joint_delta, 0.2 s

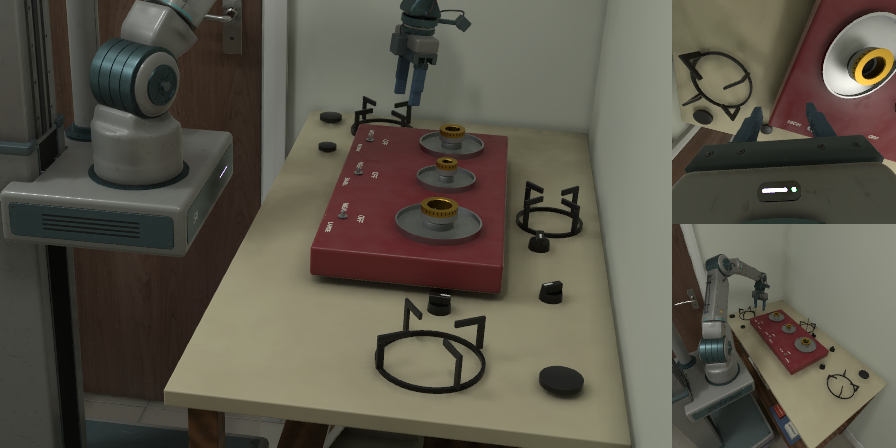R joints -64 45 -34 82 26 67 -2, 472 391 950, -9 -5 -99, 45 -89 0, 63. Torso joints 521. Base. Camera 597 -1652 1627, -11 90 -42, 99 14 3

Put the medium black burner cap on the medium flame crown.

R454487521529481447469500 B500500500
